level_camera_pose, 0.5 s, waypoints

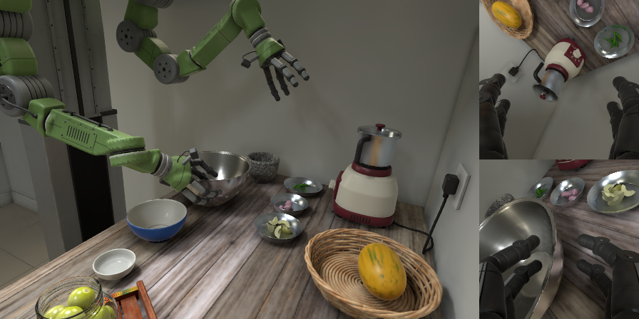R -64 353 745, 72 52 45, 22 44 -87, 45, tips 18 -31 147, 18 30 146, -18 31 146, -18 -31 147. L 150 86 869, 56 79 -24, -17 39 90, 126, tips 18 74 147, 18 -74 147, -18 -74 147, -18 74 147. Camera 457, 1 34 94, 100 -4 0
R484588436572552545522544413045t500500500i500500500m500500500r500500500 L538522467556579476483539590126t500500500i500500500m500500500r500500500

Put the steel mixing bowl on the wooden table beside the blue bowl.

R485572432572552545522544413045t500499500r500499499 L538521467
